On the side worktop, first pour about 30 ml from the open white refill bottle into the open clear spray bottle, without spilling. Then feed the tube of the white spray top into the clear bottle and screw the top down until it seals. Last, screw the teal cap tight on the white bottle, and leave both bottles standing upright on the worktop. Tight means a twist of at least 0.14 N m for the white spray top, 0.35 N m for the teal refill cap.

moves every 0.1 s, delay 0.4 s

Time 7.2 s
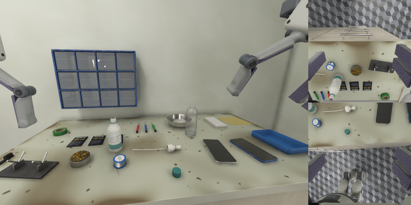C513 R548510301481589541598517507120e606495244 L437519290500600500401500487120e402494242

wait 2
R502499499501500500500
R504497497502499500500
R507495495503499500500
R510493493505499501500
R513492492506498501500e511508487
R515491490507497500500e512510485
R516491488508497500500e513513485
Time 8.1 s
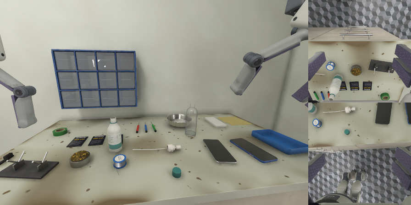C513 R549509299481588544598517509120e607496243 L437519290500600500401500487120e402494242

R518491486509496501500e515517485
R520490484511496501500e517521485
R520491482512495500500e517524486
R520492482513495500500e516527488
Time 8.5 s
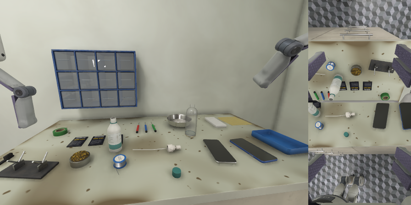C513 R556505295478582552598517514120e613501237 L436519290500600500401500487120e402494242

R520493482515494500500e516531491
R519495481516493499500e516534494
R517496480517492498500e514535499
R515497481518492498500e511536504
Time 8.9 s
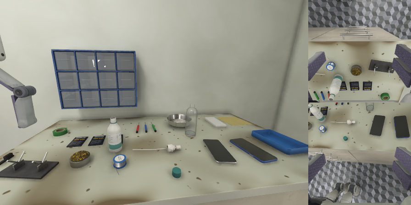C513 R564501288472571565596515524120e620511231 L437519290500600500401500487120e402494242

R513498483520492497500e509538510
R509499484521491496500
R505498484523490495500
R501497486524490494500e498530530 Le500501500
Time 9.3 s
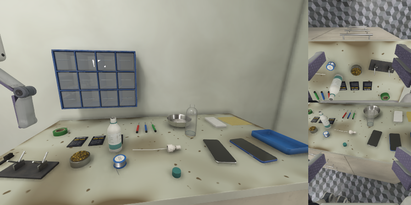C513 R572499279465552578592505538120e626528231 L437519290500600500401500487120e402494242

R498496486526490493500e493522536
R493493486528490492500e489516542
R492487487529490493500e484509548
R498477491527486499500e476503556
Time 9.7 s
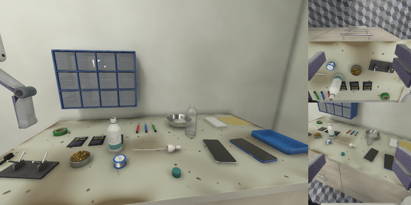C513 R575499272456525586586483549120e627543241 L436519290500600500401500487120e402494242

R510469502521480507500e468503558
R521467517513476513500e461503557
R525468531507474515500e454500555
R518473544504474515500e448497550
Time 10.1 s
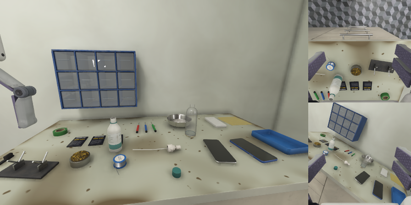C513 R573492267442492581575456549120e620548263 L437519290500600500401500487120e402494242

R506478553502474514500e443496544
R492484560500474512500e439493537
R476486563499474509500e435490531
R459488564497475506500e434488523
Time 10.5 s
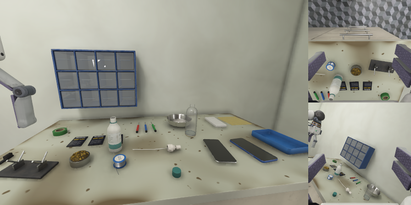C513 R581479278420469551560460569120e601547286 L437518290500600500401500487120e402494242

R455489564496483507500e437485515
R479488562494501511500e452483507
R519494555490520514500e477486502
R552502547486530516500e495490500
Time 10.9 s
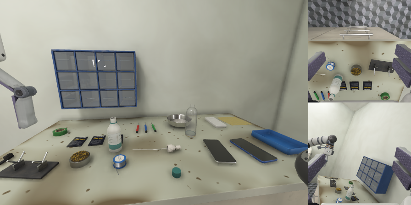C513 R572472304411458516532466589120e574542299 L437519290500600500401500487120e402494242

R566511540484531516500e503491499
R569520535482529516500e503490498
R566530530481526516500e502491498
R562538526480523515500e501491498
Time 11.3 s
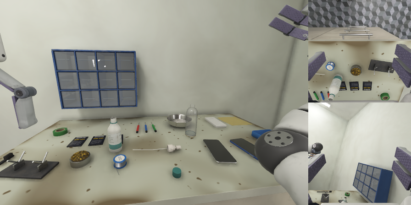C513 R575469327424446535551483584120e562535300 L436519290500600500401500487120e402494242

R557546523479520514500e501492498
R549550518478517514500e501492498
R541553514478514513500e501493498
R533555511479511512500e503493498
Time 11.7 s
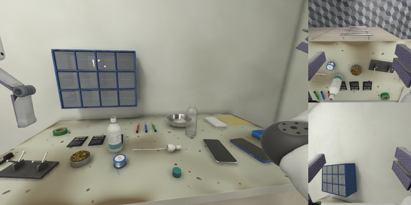C513 R602479339456446572579516560120e563531299 L437519290500600500401500487120e402494242

R526555508480508510500e502493498
R518552505481506509500e503494498
R512547503483504509500e502494498
R507543502484502508500e501497499
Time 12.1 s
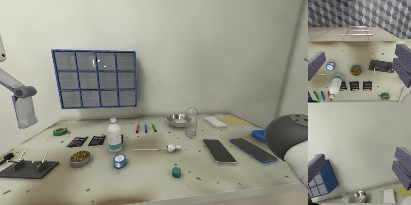C513 R620501346481464591583545535120e564527299 L437519291500600500401500487120e402494242

R503539501486501507500e501497499
R501532499488500505500e499496499
R499527499490500504500e499496499
R498521499492500504500e500497499
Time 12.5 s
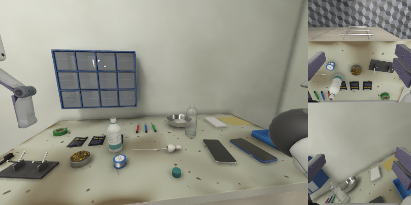C513 R625521347490485598577561517120e564525298 L437519290500600500401500487120e402494242

R498515499494499503500e500497499
R498510499496499501500e502498499
hold
R500501501499500500500
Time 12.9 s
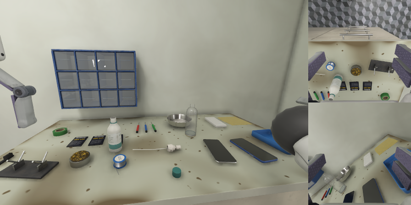C513 R625533347491499600572569508120e564523297 L437519290500600500401500487120e402494242

hold
hold
hold
R496491503500498504500
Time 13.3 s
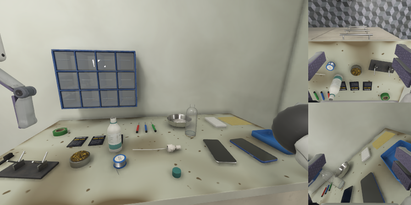C513 R625536347490502599571570506120e565523297 L437519290500600500401500487120e402494242

R492482506500495507500
R489474509501493510500
R487468511501492513500
R485465513501492514500
R484464513501491515500
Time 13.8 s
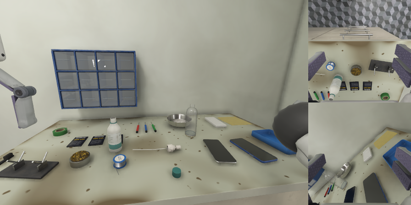C513 R623532348486502599567573508120e564520296 L437519290500600500401500487120e402494242

R484463513501491515500
R485462513501491515500
R485462513501491515500
R484462513501491515500
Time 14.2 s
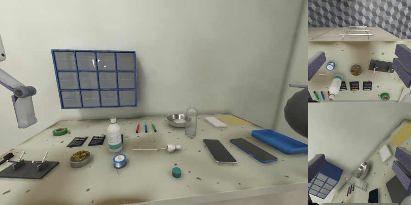C513 R617518354474497596549586516120e565512293 L437519290500600500401500487120e402494242

R484462514501491515500
R485463513501491515500
R486465512501492515500
R488469511501493513500
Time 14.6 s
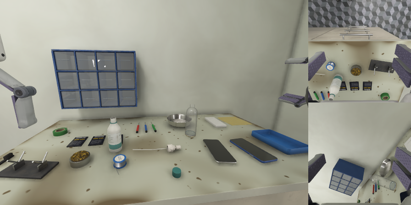C513 R610501359462489592526594522120e567505288 L437519290500600500401500487120e402494242

R490475509501494510500
R494483506501496508500
R497490503
hold
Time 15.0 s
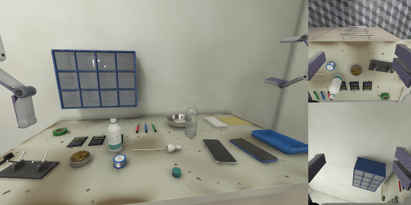C513 R603486365454479586502597525120e570501285 L437519290500600500401500487120e402494242

hold
hold
hold
hold
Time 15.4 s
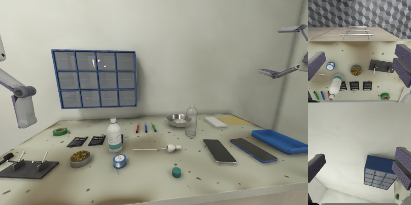C513 R602481366452475584495597525120e571501284 L437519290500600500401500487120e402494242

R498500501501499500500
R495500502502498500500
R491499504504498500500
R485496506506497500500e498500501
R480494508509495500500e499500499
R476492508511494501500e499501501
